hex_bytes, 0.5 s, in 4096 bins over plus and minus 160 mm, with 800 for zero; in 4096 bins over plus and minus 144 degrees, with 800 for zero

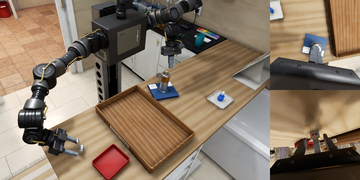R -242 838 501, 72 68 9, -13 0 99, 56. L 249 662 961, 10 95 -31, -96 0 -30, 0. Base. Camera 1728, 3 67 74, 100 -5 0

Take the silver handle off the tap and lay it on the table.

83E80C8FE8008008007E5800800800800800800FFF800800800
